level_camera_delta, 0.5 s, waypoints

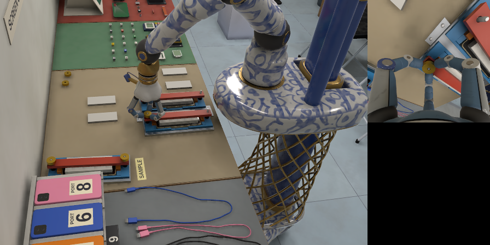R -65 845 987, 0 100 0, 92 0 39, 25, tips 0 -22 132, 18 11 132, -16 10 133. Base. Camera 892, 4 66 75, 100 -7 0

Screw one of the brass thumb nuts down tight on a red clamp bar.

R499498502500369500509t500497501i504502500m495502499
